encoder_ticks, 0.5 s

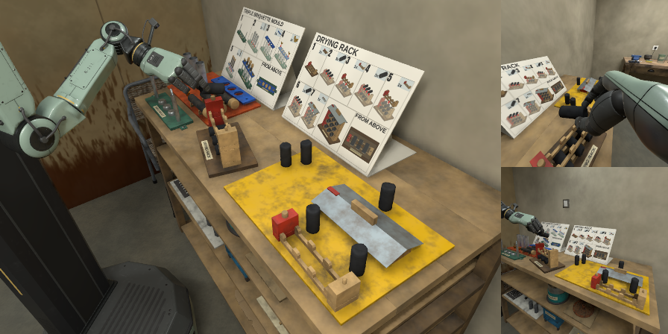R joints -73 -4 121 -60 -97 105, 394 326 228, 53 33 -78, 73 -65 22, 13, tips 19 34 148, 20 79 150, 8 53 76, -14 51 68. Torso joints 760. Base. Camera 807 -545 656, -25 75 -61, 96 25 -9
1212,2004,3427,1361,947,3237,13,19,34,148,20,79,150,8,53,76,-14,51,68,760,0,0,2048

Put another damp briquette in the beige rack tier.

1114,2038,3224,1337,921,3698,0,21,47,145,22,64,146,8,53,77,-14,51,67,760,0,0,2048
